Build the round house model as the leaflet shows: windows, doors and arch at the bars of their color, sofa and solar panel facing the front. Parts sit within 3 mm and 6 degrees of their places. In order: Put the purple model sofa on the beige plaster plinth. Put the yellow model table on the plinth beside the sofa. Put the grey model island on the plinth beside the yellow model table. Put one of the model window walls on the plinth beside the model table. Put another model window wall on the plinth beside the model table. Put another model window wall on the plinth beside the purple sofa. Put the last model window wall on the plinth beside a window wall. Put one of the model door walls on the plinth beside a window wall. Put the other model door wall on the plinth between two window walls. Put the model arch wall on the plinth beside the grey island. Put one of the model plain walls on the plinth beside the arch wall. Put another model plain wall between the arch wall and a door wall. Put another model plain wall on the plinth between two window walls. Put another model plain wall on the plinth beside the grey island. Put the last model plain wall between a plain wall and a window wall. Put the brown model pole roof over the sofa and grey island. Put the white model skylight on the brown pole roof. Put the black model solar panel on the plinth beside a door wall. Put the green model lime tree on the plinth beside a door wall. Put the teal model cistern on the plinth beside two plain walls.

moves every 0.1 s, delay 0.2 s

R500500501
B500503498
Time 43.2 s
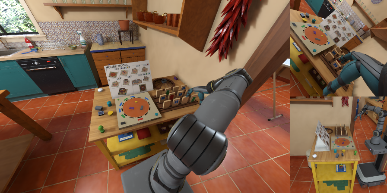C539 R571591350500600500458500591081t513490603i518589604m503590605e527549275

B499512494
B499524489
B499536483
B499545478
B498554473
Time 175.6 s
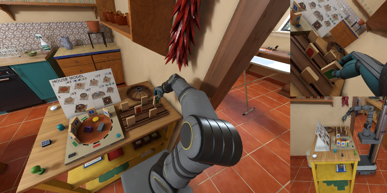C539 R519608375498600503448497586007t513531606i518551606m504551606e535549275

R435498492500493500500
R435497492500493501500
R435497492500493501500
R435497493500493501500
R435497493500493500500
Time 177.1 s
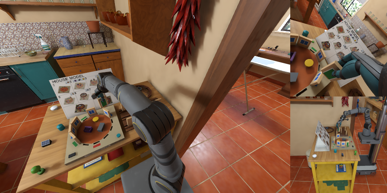C539 R433603365498600501424497565007t513531606i518551606m504551606e506553290

R436498493500493501500
R440502494501494501500
R446507496501494501500
R460516499
R475524502
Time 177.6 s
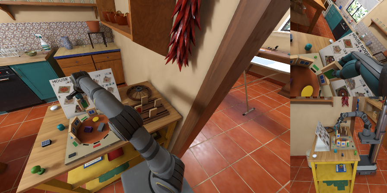C539 R401603361498600501417498556007t513531606i518551606m504551606e483571300

R488531502500499501500
R495537502
R499543501
R501545501
R501536501500500501500
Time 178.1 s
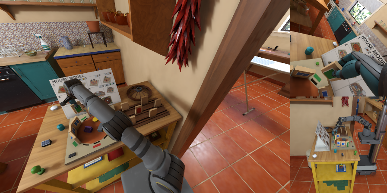C539 R392615362498600501415498553007t513531606i518551606m504551606e479578302

R501522501
R501510501
hold
hold
hold
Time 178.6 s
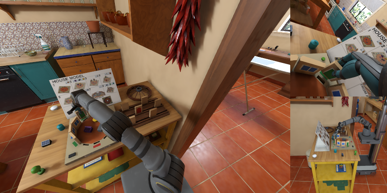C539 R392629362497600501415497553007t513531606i518551606m504551606e478577302

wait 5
R502498500
hold
hold
hold
R504500498500500498500
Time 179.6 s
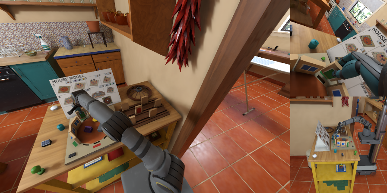C539 R392629362497600501415497553007t513531606i518551606m504551606e479577301

R507500495499500496500
R507500494499501496500
R505501495499501497500
R503504497
R502507499
R501509501
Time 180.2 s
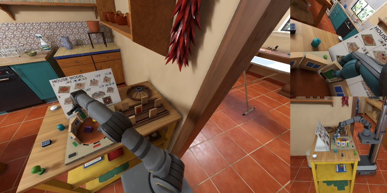C539 R394629360501600500416501554007t513531606i518551606m504551606e479576300

R501510501
hold
hold
R501500500
hold
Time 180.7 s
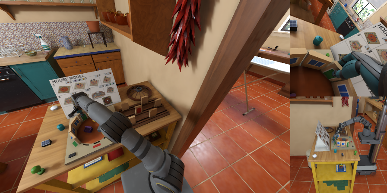C539 R394633360502600500416502554007t513531606i518551606m504551606e478576300

hold
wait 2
Rt499503499i500496499m500497499
Rt500499500i500499500m500499500
Ri500501500m500501500
R501498501t500499500i500502500m500502500
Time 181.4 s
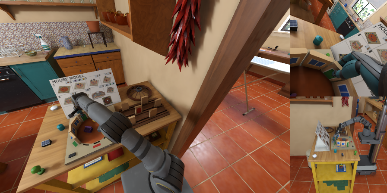C539 R394633359502600500416502554008t513531606i519551606m504551606e478576300

R501491501t500499500i500503500m500503500
R501483501t500498500i500503500m500503500
R501476501t500491499i500508500m500508500
R504472501t500490499i499508500m500508500
R515469503500502500500i499505500m500505500
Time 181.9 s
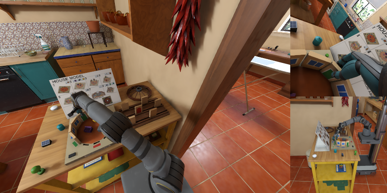C539 R394630360502600500416502554014t513528606i519554606m504554606e479576300

R530469505500504501500t500496499i499501499m500501499
R546478508500507501500
R557489510500509501500e532466482
R562498511500510500500
R563502512500510500500
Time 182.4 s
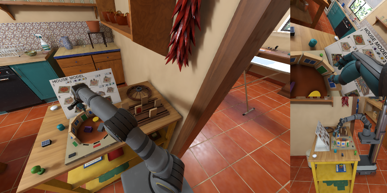C539 R406618362501600500419500558028t513519604i518560605m504560605e488564296

R563503512500510500500
R563504512500510500500
R563503511501510500500
R563503511501509500500
R563503512500509500500
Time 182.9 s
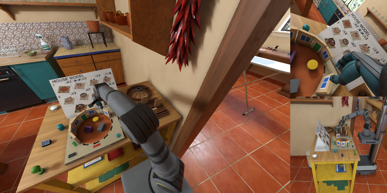C539 R434619366500600501429499571028t513519604i518560605m504559605e504554290

R563504512500510500500
R563504512500510500500
R563503511500510500500
R563503512500510500500
R561503512500510500500
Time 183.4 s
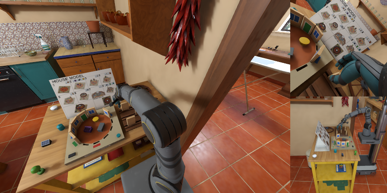C539 R459620371499600502439498579028t513519604i518560605m504559605e515550286

R557503511500509500500
R549503509500508500500
R535502507
R521501504500503500500
R510500503
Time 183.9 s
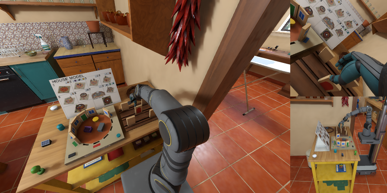C539 R486622375499600502452497587028t513519604i518560605m504559605e524549283

hold
hold
hold
hold
hold
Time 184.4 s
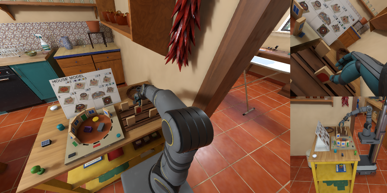C539 R491622376499600502454497589028t513519604i518560605m504559605e525549282

hold
R500500500
R500501500
R500508500
R500516500
R500524500
R500528500
R500524501
R501517501
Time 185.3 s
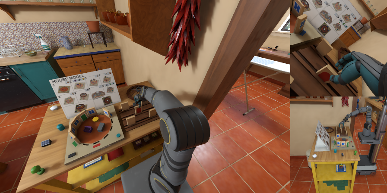C539 R491627376499600502454497589028t513519604i518560605m504559605e524549284

R501508501
hold
R500501500
hold
hold
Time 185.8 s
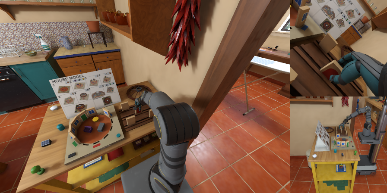C539 R491634376499600502454497589028t513519604i518560605m504559605e521550286

hold
hold
hold
R499500500
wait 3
R500500501t500506500i500496500m500495500
Rt500506501i501496501m499496501
Rt500507501m499496501
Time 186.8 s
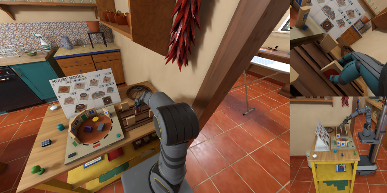C539 R491634376499600502454497589027t513520604i518559605m504559605e520550286

Rt500508500i501496500m500495500
Rt501509499i500496500m500494499
Rt501510499i500495500m500494499
Rt501508499i500495500m500494499
Rt501511497i500494499m501493498
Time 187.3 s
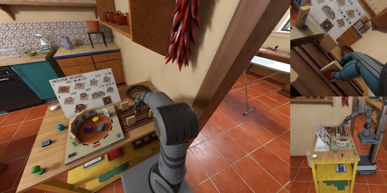C539 R491634376499600502454497589011t514530605i518554606m503552605e520550286

Rt501513496i499493498
Rt500513496
Rt499514495
hold
Rt498514495
R500499500
R500491500
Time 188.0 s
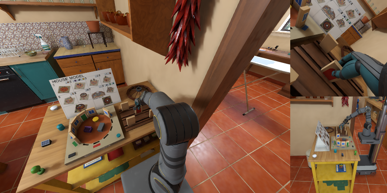C539 R491634376499600502454497589007t513532605i518552606m504551606e520550286

R499482500
R495477496
R489477490
R477483477
R465490466
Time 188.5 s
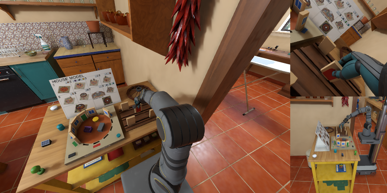C539 R490629375499600502454497589007t512532605i518552606m504551606e523549284

R457497458
R454500456
R454501455
R454502455
R454502455
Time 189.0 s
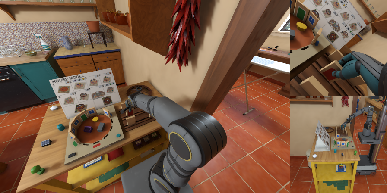C539 R475625361499600503454497589007t512532605i518552606m504551606e529549277

R453502455
R453502455
R453502455499499501500
R454502456
R455504456
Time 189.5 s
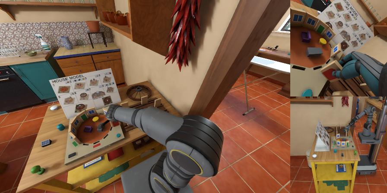C539 R454626340499600503454497589007t512532605i518552606m504551606e526548274

R458505460
R464506465
R475506476
R486506487
R495504496
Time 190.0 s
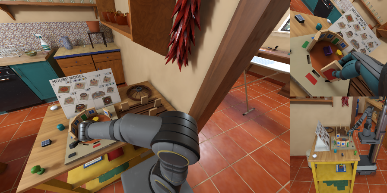C539 R434628321499600502453497588007t512532605i518552606m504551606e518549278

R499502499
hold
hold
hold
hold
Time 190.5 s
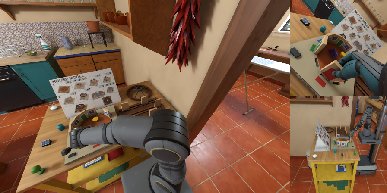C539 R430629317498600502453497588007t512532605i518552606m504551606e515549279

hold
hold
hold
R501499502
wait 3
R501500500501500500500
R501501500502499499500
R501504500
R501507500
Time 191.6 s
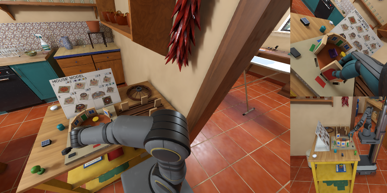C539 R430629317498600503453497588007t512532605i518552606m504551606e515549279

R500509500
R500509501
hold
R501503501
hold
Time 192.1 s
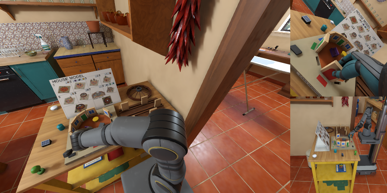C539 R430633317499600504452496588007t512532605i518552606m504551606e513550280

hold
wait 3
Rt499503499i500497499m500497499
Rt499500500i500499500m500499500
Rt500499500i500501500m500501500
R501499501t500499500i500502500m500502500
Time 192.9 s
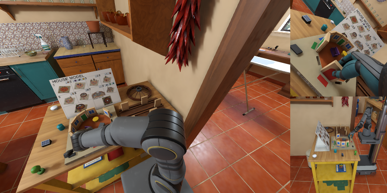C539 R430633317499600504452496588008t512532605i518552606m504551606e513550280

R501492501t500499500i500503500m500503500
R501482501t500498500i500503500m500503500
R502475502t500491499i500507499m500507499
R506472505t500490499i500507499m500507499
R521476515i500504499m500504499
